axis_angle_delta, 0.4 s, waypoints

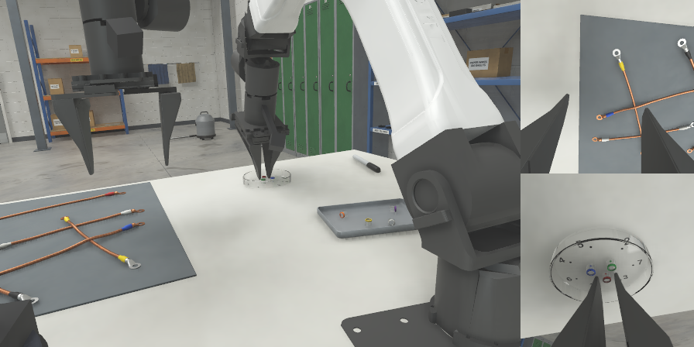R 509 -235 868, 34 4 -94, -12 99 0, 16. L 270 -35 964, -2 -1 -100, -8 100 -1, 75. Camera -141 -97 1042, 95 -19 -26, -21 -98 -6

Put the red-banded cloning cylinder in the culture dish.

right position: -0.3 0.0 1.5; rotation: -0.26 0.52 -0.81 0.4; gripper: 3.8
left position: 0.0 0.0 0.0
